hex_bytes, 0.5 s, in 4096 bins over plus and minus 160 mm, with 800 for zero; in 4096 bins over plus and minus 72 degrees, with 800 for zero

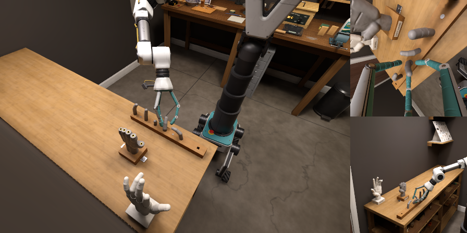R -26 592 467, 7 78 -62, 49 52 70, 44, tips 0 -29 200, 25 14 199, -24 14 199. Base. Camera 653, 3 76 65, 100 -3 0

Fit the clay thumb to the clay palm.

7F37F181A800800800D6380088580A7A37C77FF85D7D07FF800800800
